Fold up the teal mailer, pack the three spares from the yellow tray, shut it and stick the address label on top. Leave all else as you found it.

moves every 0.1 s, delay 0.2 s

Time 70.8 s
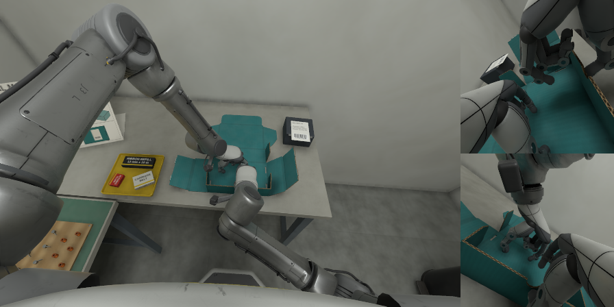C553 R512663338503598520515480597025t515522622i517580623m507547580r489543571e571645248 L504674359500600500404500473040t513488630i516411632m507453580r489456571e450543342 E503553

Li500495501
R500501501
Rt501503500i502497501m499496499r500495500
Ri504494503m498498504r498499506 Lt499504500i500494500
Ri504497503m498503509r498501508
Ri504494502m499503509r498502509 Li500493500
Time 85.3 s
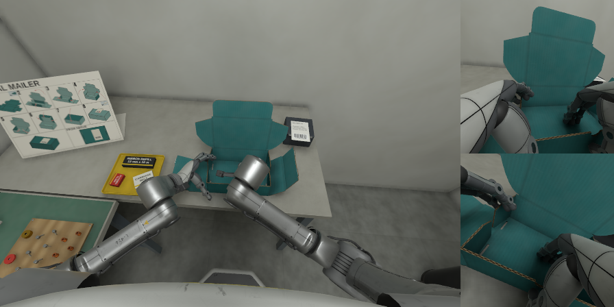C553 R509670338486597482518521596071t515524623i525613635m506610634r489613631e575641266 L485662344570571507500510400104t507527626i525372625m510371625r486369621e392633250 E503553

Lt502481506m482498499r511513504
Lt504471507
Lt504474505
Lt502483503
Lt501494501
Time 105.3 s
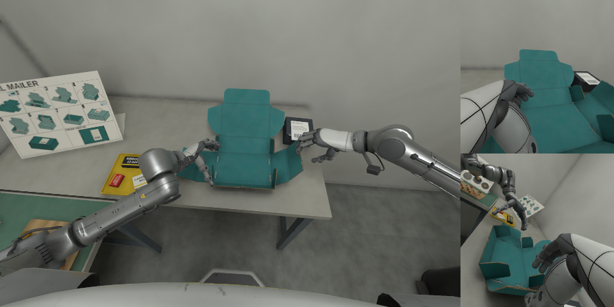C553 R565636349472594517419467549044t514521634i525581636m507581635r489581631e646588257 L489647349563578493494496400104t507526626i525372625m506371625r488371621e388626268 E503553

R465498485504526501500 L511497511486508517500
R464500486504526501500 L512497511486508517500
R463503487504526501500 L512498511485508517500
R462504487504526501500 L512498512486509518500
R462504486503526501500 L511504511487508516500
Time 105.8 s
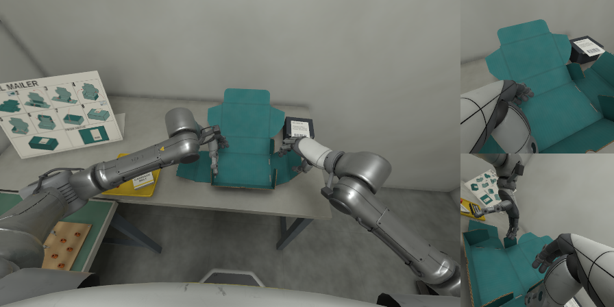C553 R547635342481593532449463578044t514521634i525581636m507581635r489581631e624622242 L495647354533587463486466407104t507526626i525372625m506371625r488371621e396612301 E503553

R462504486503526500500 L509517507490506512500
R461504486503526500500e418521483 L506527504494503508500
R460504486503526500500e438510493 L502530501
R464509488503523500500e459505501 L500528500
R472523491502517500500e488501507 L500523499
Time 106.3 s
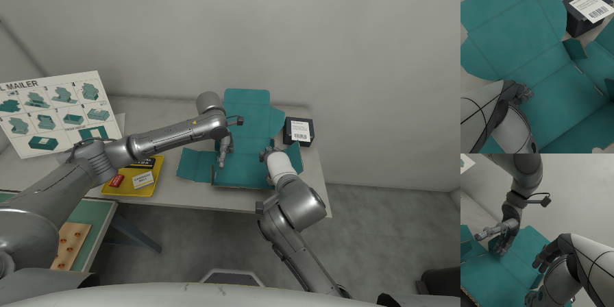C554 R528637335498590543492457590044t514521634i525581636m507581635r489581631e576646229 L499655357508582444487445417104t507526626i525372625m506371625r488371621e414603318 E503553

R483532494501511500500e511499513 L501517499
R494531497e521498514 L501513499
R500523498e521498511 L501510499
R501511499e512499507
L500506497498501500500m500496500
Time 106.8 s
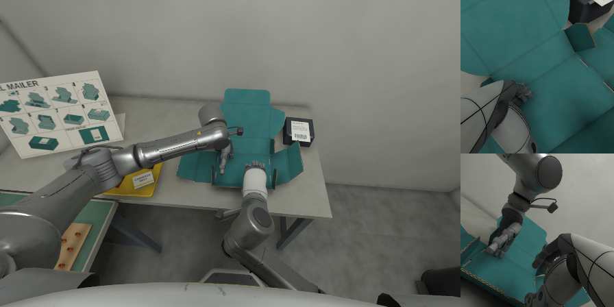C553 R518650332508589545513454588044t514521634i525581636m507581635r489581631e571646232 L499665358508584446487447416104t507526626i525372625m506374625r488373622e416608316 E503553

Lr500497499
Lm500495500r501496499
Lm500494499
Lm500493499r501494498
R501499500 Lm500492499
Lr500494497
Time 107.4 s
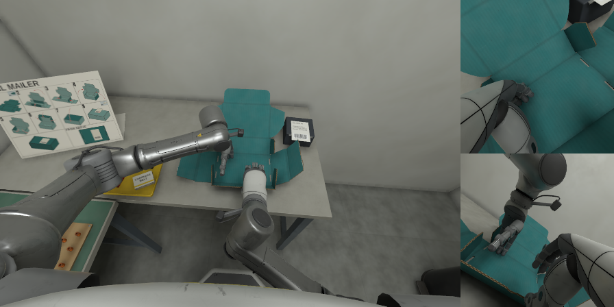C553 R518652332508589545513455588044t514521634i525581636m507581635r489581631e574646234 L499666359507585448487449415104t507526626i525372625m507375626r489374622e416608316 E503553

Lm500492499r500494497
Lm500491499r500494497
Lm500491498r500495498
Lm500490498
Lm500490498
Lm500489498
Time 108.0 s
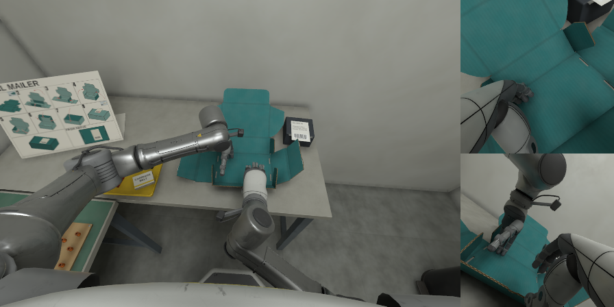C553 R518652333508589545513455588044t514521634i525581636m507581635r489581631e574646234 L499666359507585448487449415104t507526626i525372625m507374626r489370621e416608316 E503553

R501503501
R502514503500500501500 Lr499497499
R502523505501499501500 Lm499488498r499498499
R502521509503499501500 Lm499488497r499498500
R502514512 Lr499499500
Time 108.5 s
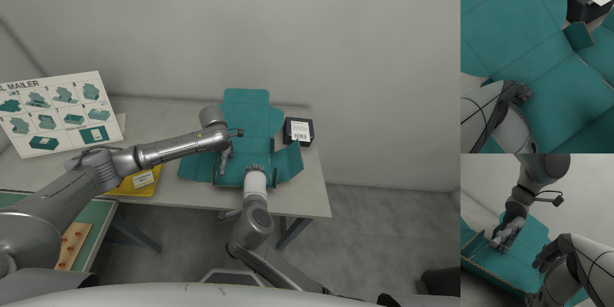C553 R518656334507589545513454588044t514521634i525581636m507581635r489581631e575646234 L499666359507585448487449415104t507526626i525372625m507374626r489369620e416608316 E503553

R502505514500500500500 Lm500487497
R502499514497500500500e499500516
R501497513494500501500 Lm500486496r500501500
R501497512493500501500
R501497511493500501500t500502500e498499519 Lr500501501
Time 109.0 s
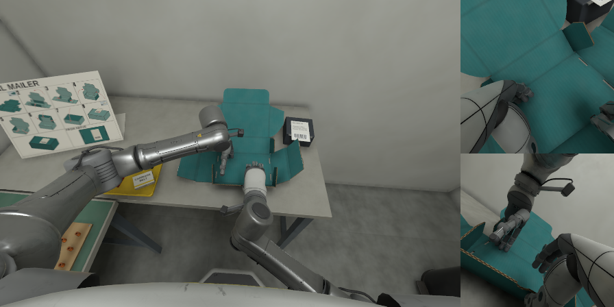C553 R519660340506589544513455589045t513520634i525581636m507581635r489581631e577646238 L499666359507585448487449415104t507526626i525372625m506373626r489369620e416608316 E503553

R501498509492500501500e502497521 Lm500485496r500501501
R501499507492500501500t501503500e502497521
R501500506493500501500t501504500e502497519 Lm500485495r500502500
R500501506493500501500 Lm500484495
R500500506494500501500t501505500
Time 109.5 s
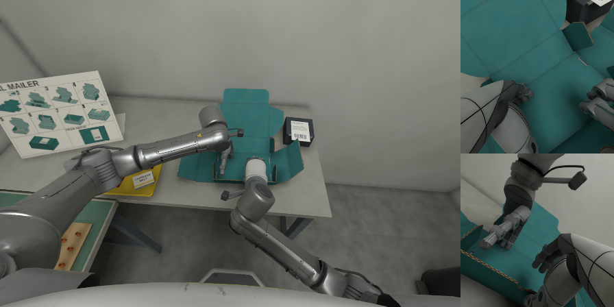C553 R520660345504595531514469594046t513519634i525581636m507581635r489581631e576645247 L499665359507585448487449415104t507526626i525372625m506373626r489370621e415608316 E503553

hold
Lr500499500
Rt501505499 Lm500484495
hold
R500500501499500501500t500502499i500502500m500502500r500502500
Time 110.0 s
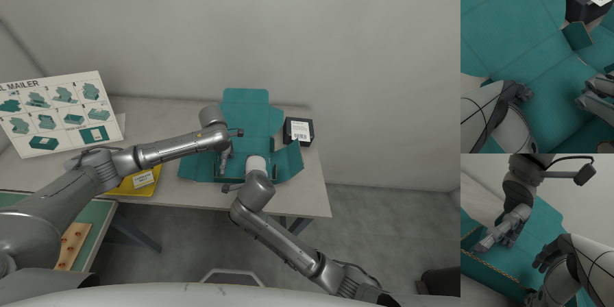C553 R520660346503597524514475596045t514520635i525581636m507581635r489581631e575644252 L499665359508585448487449415104t507526626i525372625m506372625r489371621e415608316 E503553

R500500504496501504500t500498499i500505500m500506500r500506500e499499506 Lm500484495
R501501506493502506500t499493500i500508500m500509500r500509500e502497514 Lm500483495
R501502506491502505500t498489500i500510500m500510500r500510500e505495518
R502503505491501503500t498486500i500511500m500510500r500510500e504495518
R501503504491500501500t498489499m500507500r500507500e500496515
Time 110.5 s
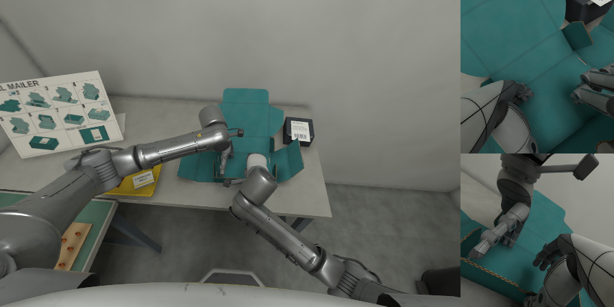C553 R520661347498598517517484597057t513514634i525587636m507588635r489589631e576644255 L499665359508585448487449415104t507526626i525372625m506372625r489371621e416608316 E503553

R501503504491499501500t499493499 Lm500483494
R501504504491499501500
R501504504491499502500
R501504503491499502500t500502501e500496514 Lm500483494
R501505503491500501500t500503501e503494517
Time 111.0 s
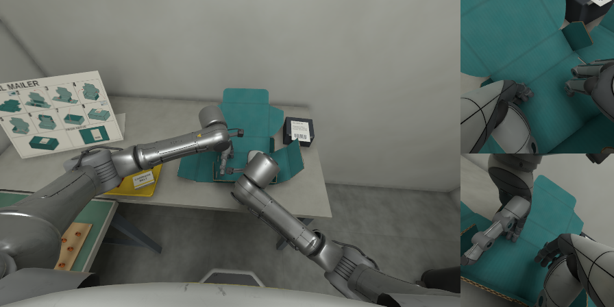C553 R520663349494600500517501599080t510500633i525596636m507596635r489597631e576642262 L499666358508585448487449415104t507526626i525372625m507372625r489371621e415608316 E503553

R501505504491500501500t501505501e504493517 Lm500483494
R500506503491500502500t501506501e503494514
R500508501492500505500t501506500e501497506
R500510500493501507500t501506500e500500499 Lm500484495
R500512499t501507501e500502497
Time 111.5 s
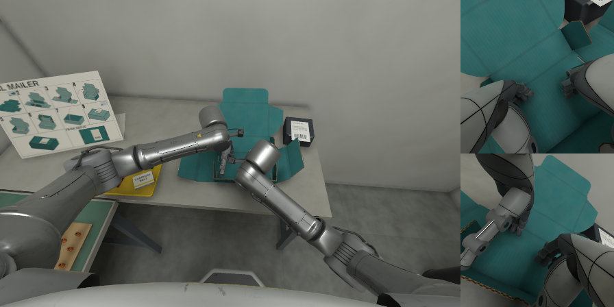C553 R520666349490598483516518597079t510501634i525597636m507596635r489597631e576639270 L499666358508585448487449415104t507526626i525372625m507371625r489371621e415608316 E503553

R500512500t501506501
R500511500t501506501
R500508501 L499503499m500485496
R500509500m500502501 L499492499496500499500
R500509499 L498478501497499497500
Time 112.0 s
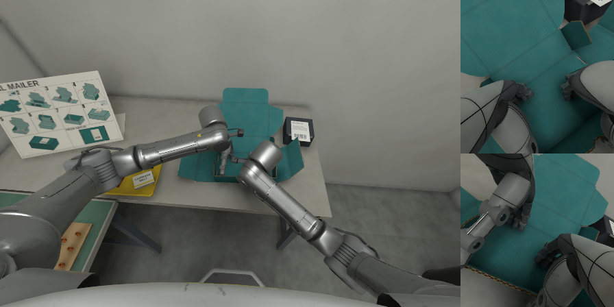C553 R519671350485597479515523596074t511506634i525597636m507595634r489597631e576639269 L499665358508585448487449415104t507526626i525372625m507370625r489371621e415608316 E503553

Rm500505502r500502500 L496460505500498493500m500502501e484486504
Rt500502500m500506502 L492450509504498488500m500512504
Ri501503500m500507502r500503500 L487454515506497481500m500513504
Rt500501500i501504499m500508502r500503500 L483467521505496477500m500509502
Rm500509502r500503500 L479483527505495475500
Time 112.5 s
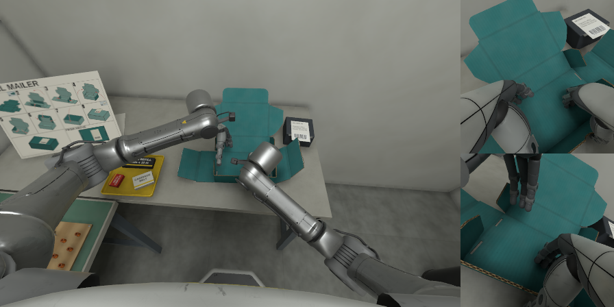C553 R519671350486597481516521596070t511507634i525595636m506593634r489596631e576639268 L497648361521584451482454413104t507526626i525372625m507365624r489371621e408604316 E503553

Rt500499500m500509503r500503500 L478497529505495475500
Ri500502500m500510503 L479505528505496476500
Ri500500501m500511503r500504500 L481510524504496480500
Ri499498501m500512503 L485517516503497488500
Rm500513502 L491520507
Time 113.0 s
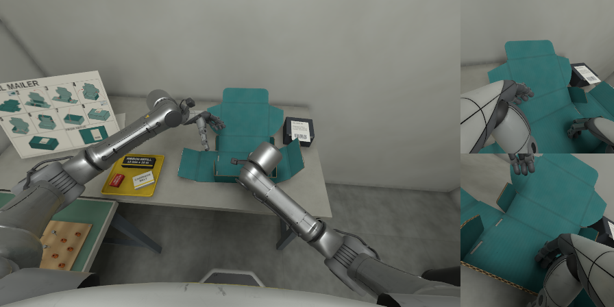C553 R520671350486597481516521596074t511506634i525599635m506593634r489597631e577639268 L488642376559570461472472408104t507526626i525372625m507371625r489371621e395608304 E503553

Rm501514502 L497512502
Rm501515502r500501500 L500504500
Ri500497500
Rm501516502
Rm501517502r500500501
Ri500501500m501518502
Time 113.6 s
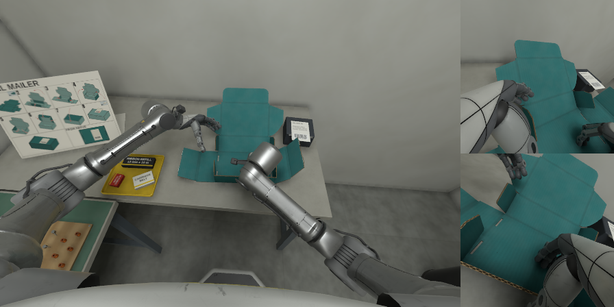C553 R519671350486597481516521597074t511505634i525597636m506593635r489599631e577639268 L484648379565567463472476407104t507526626i525372625m507371625r489371621e394611301 E503553

Ri500501500r499499501 L502500501
Rm501519502
Rm501520502r499498500
L501500500
Rm501521501r499497500
Rr500499500
Rm501522501 L502506497
Rt500500501 L505514492
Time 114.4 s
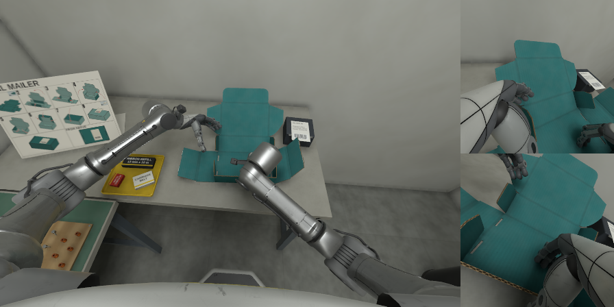C553 R519671350486597481516521597073t511505634i525596636m506594635r488597632e577639268 L485648380565567463472476407104t507526626i525372625m507371625r489371621e395611301 E503553

Rm501523501 L505516489499499500500
Rt500501500 L503511488
Rt500498500m501521501 L502506485501499500500
Rt500502500i500498500m500504501r500497500 L502502481
Rt500507500i500496500m500499500r500493500 L503502477501498499500m498502501r500503502
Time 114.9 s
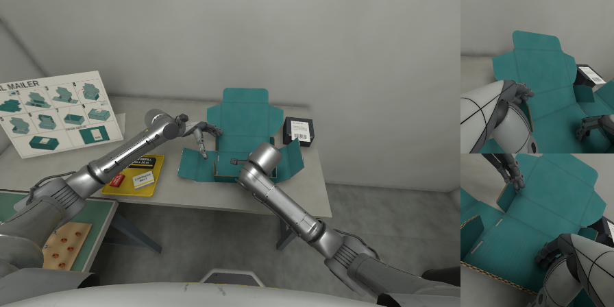C553 R519671350486597481516521597075t511504634i525596636m506594635r488597632e577639268 L486654375565567464473476407104t507526626i525372625m507370625r489369620e395614297 E503553

Rt500510500i500495500m500498500 L504502476502497499500
Rt500507500i500497500m500499501 L504504474503496500500m497503501r501504502
Rt500505500i500496500m500497501r500497500 L505507474504495500500m496503501r502505502
Rt500501500i500497500r500496500 L506509477504495499500m495503501
Rt499500500i500498500m500498501 L507510481504495499500r502505502
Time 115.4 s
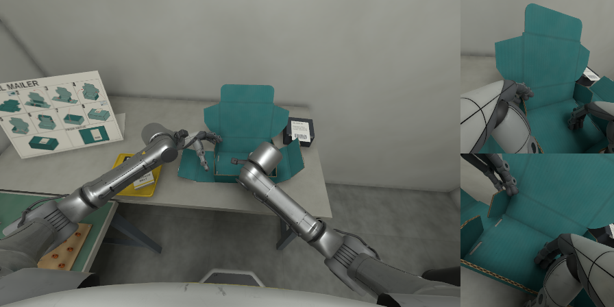C553 R520671350486597481516521596067t512509634i525593635m506591634r488590632e577639268 L487655363567569473479483404104t507526626i525372625m509371625r487368620e391621285 E503553

Rt499498500 L506509485504495500500m495501501r503506503
L506508489504495500500m495501500
L506507492504495499500m494500500r504507503
Ri500500501 L505507494504495499500
Rt500499500 L505507495503495500500m494500500r504508503
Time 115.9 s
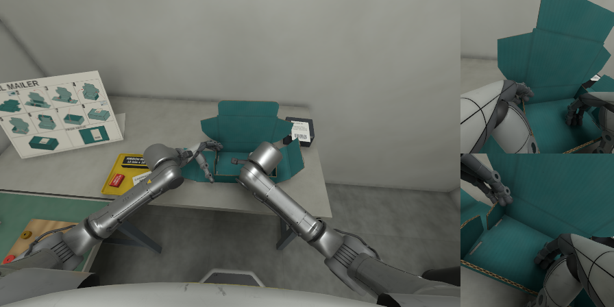C553 R520671350486597481516521597068t511507634i525592635m506591634r488587632e577639268 L489659356570571488489494401104t507526626i525372625m508373626r487369620e396631269 E503553

Rm500499501 L505506495503496500500
Rm500500501 L505506496503496500500r505509504
L504506497503496499500m493502501
L504506497502496499500m493503501r505509504
L504505497501497500500r505510504
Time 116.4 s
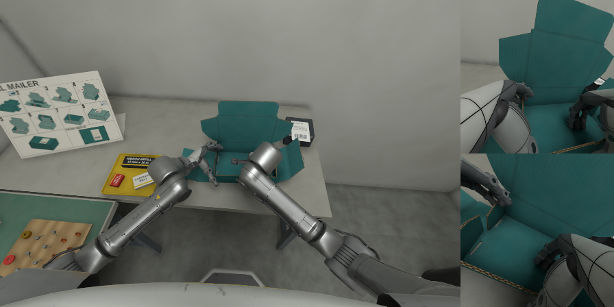C553 R519671350486597481516521597070t511505634i525592636m506590634r488587632e577639268 L491661355570571501498503400104t507526626i525372625m508370625r487369620e403637259 E503553

L503505497500498500500r506510504
L502504498m492504501
Lr506511504
L502503498498500499500m492505501
Ri500501500 Lr506512504
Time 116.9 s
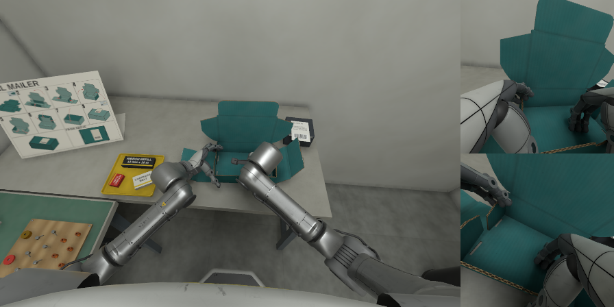C553 R519671350486597481516521597070t511505634i525592636m506590634r488587632e577639268 L492662355570571507502507400104t507526626i525372625m508370625r487369621e408640254 E503553

Lt500502500m491505501
Lt501495503
Lt502487506m491504501
Lt502482506r507511504
Lt503481506
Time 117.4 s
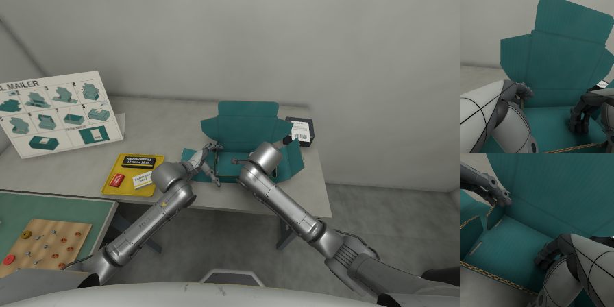C553 R519671350486597481516521597070t511505634i525592636m506590634r488587632e577639268 L492662355571571508503508400104t507523628i525372625m508371625r487370621e409641253 E503553

Lt503477505
Lt503481504
Rt500502500i500502500m500504501r500508500 Lt502484503
Rt500499500i500505500m500508501r500511500 Lt501492502
Rt500499500i500506500m500509502 Lt501495501
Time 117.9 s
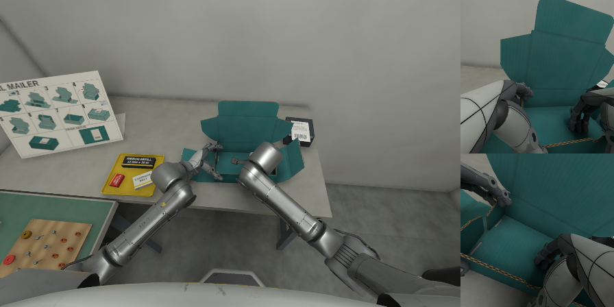C553 R519671350486597481516521597069t511505634i525592636m506590634r488587632e577639268 L492662355571571507503508400104t511496636i525372625m508371625r487370621e409640253 E503553

Rt500499500i500506500m501510502r500507500 Lt500497501
Ri501506500m501510502r500506500 Lm492504501
Rm501511502r501506500
Rt500501500i501503500m501505502r500502500
R501498498t501505500i500497500m500497502r500496500
R501484498t501508500i500493500m500493501r500492500
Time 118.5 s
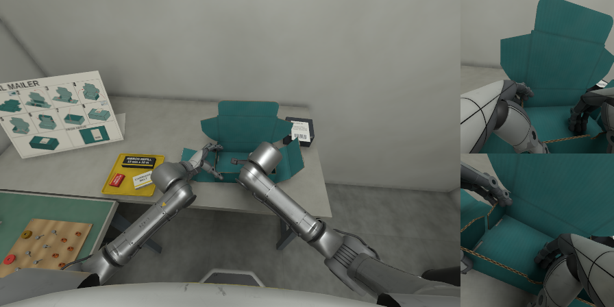C553 R519671350486597481516521596072t511505634i525595636m506593634r489595631e577639269 L492662356571570507503508400104t511495637i525372625m508370625r487370621e409640254 E503553

R502465498t502510500i500489500m500488500r500488500
R505451496t502511500i500489499m500488499r500488500
R510447495501496500500t502511500i500490500m500495500r500490500e506491518
R515447495503491500500t501509500i500495500m500495500r500495500e515489517
R520458497505485500500t500502500i500496500r500497500e525489510
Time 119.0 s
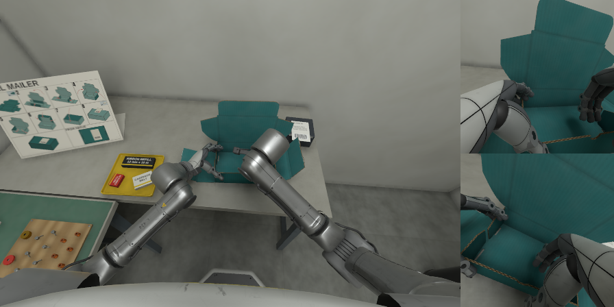C553 R521655348485597479515523596048t513518634i525583635m507581635r489582632e576638271 L492661355571570508503508400104t511496637i525372625m508371625r487370621e409641253 E503553

R523475499508480501500t500502500i500497500m500497500e535491500
R524486500509477501500t500503500i500496500
R524489500510476501500t500499500i500499500
R524488501510476501500t500501500
R523488501510477501500
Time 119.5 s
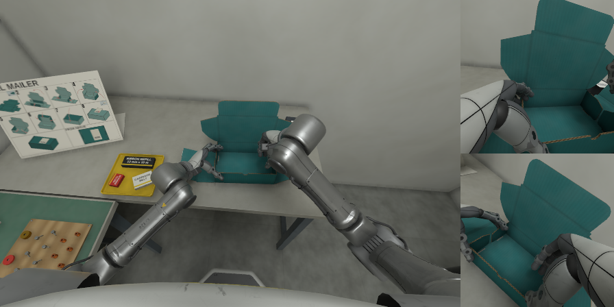C553 R532639348490599489481509598036t514525634i525576635m507577635r489578631e591633274 L492661355570571508503508400104t511496637i525372625m508371625r487370621e409641253 E503553

R523489501510477501500
R524490501510477501500
R525491502509477501500
R526491503509476502500
R531495506507476503500
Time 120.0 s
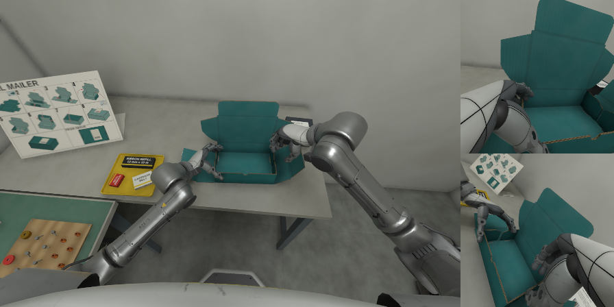C553 R545633349491600504440492580036t514525634i525577635m507577635r489577631e613624268 L492661355570571508503508400104t511496637i525372625m508371625r487370621e409641253 E503553

R536500510505476505500e532469496
R539503514503475506500e525471503
R541504515502475506500e517474511 L500503499
R541503516502476506500
R540503516502476506500
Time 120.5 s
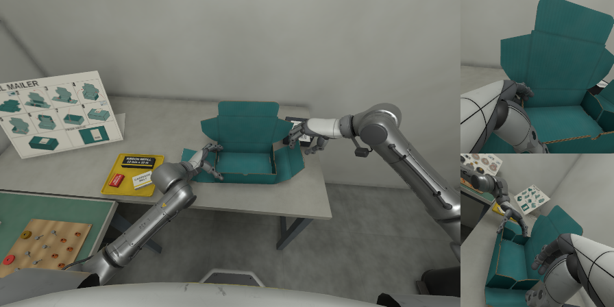C553 R563633355481598508412479543036t514525634i525577635m507577635r489577631e630609265 L492661355570571508503508400104t511496637i525372625m508371625r487370621e409641253 E503553

R536510514502478506500
R532519511502482507500
R523524506501489507500
R512525501500495505500
R504518498500499502500
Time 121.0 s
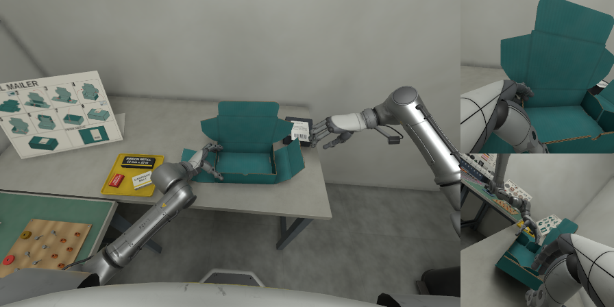C553 R582639362465594502406465506036t514525634i525577635m507577635r489577631e630602276 L492661355570571508503508400104t511496636i525372625m508372625r488371621e409641252 E503553

R500507498
hold
hold
hold
hold
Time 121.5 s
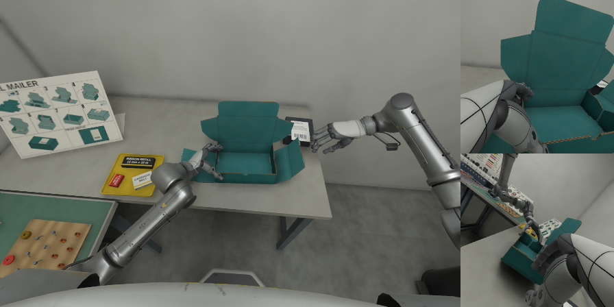C553 R584645362462592502408462504036t514525634i525577635m507577635r489577631e628604277 L492661355570571508503508400104t511496636i525372625m508372625r488371621e408641252 E503553

hold
R498499499
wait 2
R495512501500499498500
R489523501500499497500
R479518501500499497500
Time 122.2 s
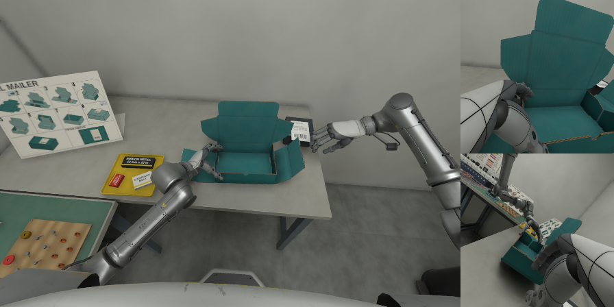C553 R584645362463593502407463503036t514525634i525577635m507577635r489577631e628604277 L492661355570571508503508400104t511496636i525372625m508372625r487371621e408641252 E503553

R470507501
R465499500
R465496500
R466495500
R466494500500500501500
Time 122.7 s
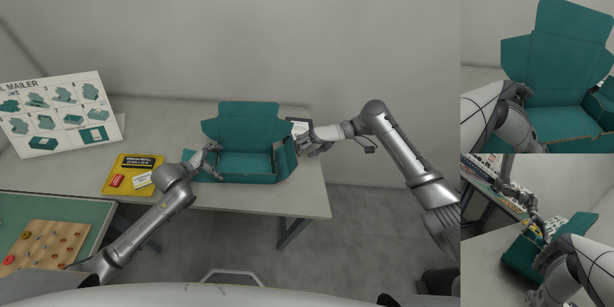C553 R570652362466594501406466502036t514525634i525577635m507577635r489577631e622609279 L492661355570571508503508400104t511496636i525372625m508372625r488371621e409641252 E503553

R468496500500500502500
R470498500500500502500
R472500500500500502500
R473502499
R476507499500500499500
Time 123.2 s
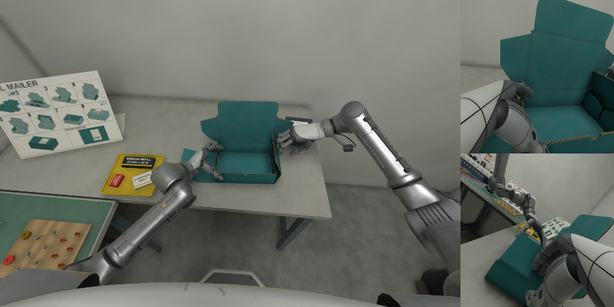C553 R553650363464593501407464502035t514525634i525577635m507576635r489577631e617612282 L492661355570571508503508400104t511496636i525372625m508372625r488371621e409641252 E503553

R479510500500500497500
R487508500m500502501
Ri500504501m500503501
Ri500504501
Ri500504501m500504501
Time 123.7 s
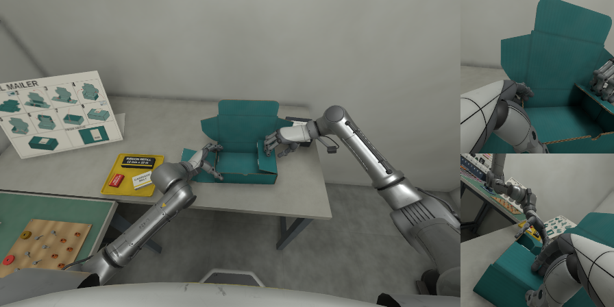C553 R543653363465594500406465502034t514525634i525575635m507575635r489577631e612615284 L492661355570571508503508400104t511496636i525372625m508372625r488371621e409641253 E503553

R499501499501500499500
R497505499500501494500
R496509499500501490500
R495512499500500488500i500503500m500501501
R494514499500500487500i500500499
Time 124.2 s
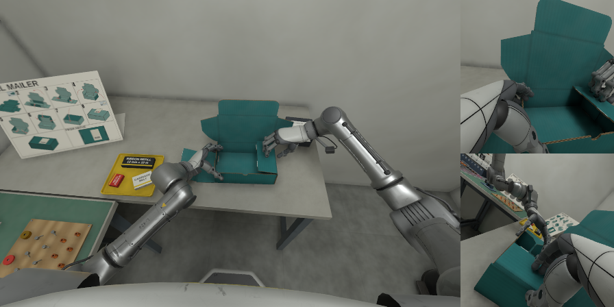C553 R543655363470596501405470503037t514525634i525578636m506578635r489577631e611615284 L492661355570571508503508400104t511496636i525372625m508372625r488371621e408641253 E503553

R494516499500500486500i500498499
R495517499500500487500i500498500
R496516499499500489500t500503500m500499500r500497500
R497514499499500491500t501508499i500497500m500497499r500496500
R498508499500500495500t501508499r500496500
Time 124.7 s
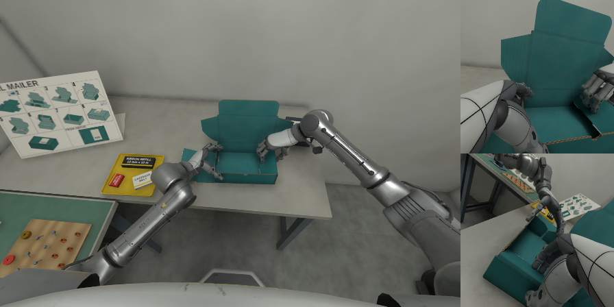C553 R541663363493600500400493503038t514524634i525578635m507579636r489577631e609614288 L492661355570571508503508400104t511497636i525372625m508371625r488371621e409641253 E503553

Rt501509498i500496499m500497499r500497500
Rt500507499i500499500m500499500
Rt500505499
R499500499t500503499i500501500
R500501499500500499500t501511498i499496499m500498500r500498499
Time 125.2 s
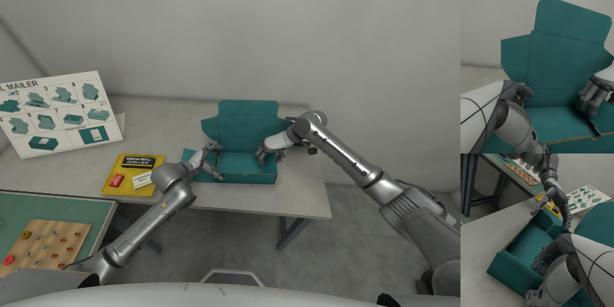C553 R541666363500600500400500503035t514525634i525576635m507576635r489573632e607614289 L492661355570571508503508400104t511497636i525372625m508371625r488371621e408641253 E503553

R502503499t501515497i499494499m500497499
R503504499500499498500t501516497i499494499
R503505499500498498500t501515497i500493499m500496499r500498500
R503505500500498498500t500513497i500493498m500496499
R502505500500498498500t500513497i500492498m500495499
R502505499500498498500t499513496i499490497m500495499r500498499
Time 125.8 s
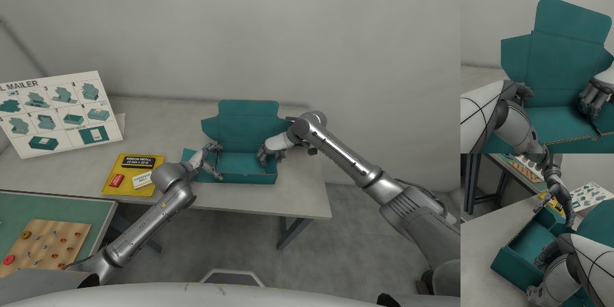C553 R543668363503600500400503502024t516533633i524572635m506573634r489571631e607614290 L492661355570571508503508400104t511497636i525372625m508371625r488371621e408641253 E503553

R503505499500498498500t499514496i499490498r500497499
R503506499500498498500t499514495i499490497m500495499r500498500
Rt499515495i499489497
Rt499515495i499488497m500495499r500499500
Rt498516495r500497499
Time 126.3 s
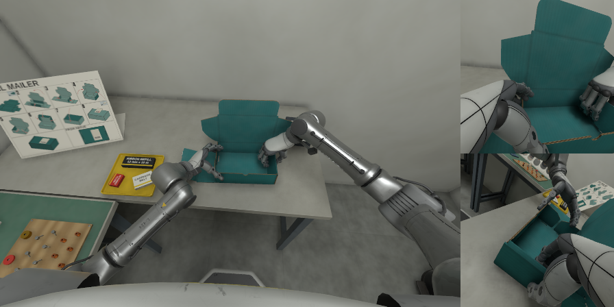C553 R544669363507600500400507498017t516537632i525570634m507570634r489569630e607613291 L492661355571571508503508400104t511497636i525372625m508371625r488370621e409641253 E503553

Rt498517495i499488497m500495499
Rt498518494i498487496m499494498
Rt498519493i498486496
Rt498521493i498485496m500493498
Rt498522492m500493498
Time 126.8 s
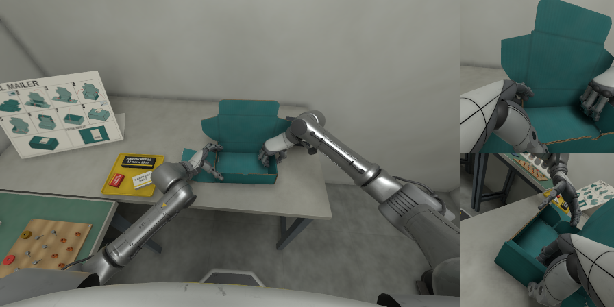C553 R544669363507600500400507498015t517538632i525569634m507569634r489567630e607613291 L492661355571571508503508400104t511497636i525372625m508371625r488370621e409641253 E503553

Rt498523491i499484495m500493498r500498500
R501504499t498524490i499483494m499492497
Rt498525490i498482494m500491497r500498500
Rt498526490r500497499
Rt498527489r500497499
